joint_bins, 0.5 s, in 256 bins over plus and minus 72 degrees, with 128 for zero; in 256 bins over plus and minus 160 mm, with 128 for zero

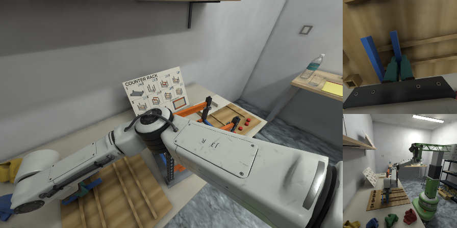R joints -3 74 -101 75 77 -75 -10, 835 348 43, 0 0 -100, -100 -1 0, 12. Torso joints 487. Base. Head -37 43. Camera 508 145 594, 58 -44 -68, -60 -80 0

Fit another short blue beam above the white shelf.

132 133 129 136 131 125 131 1 128 128 128 128 128 128
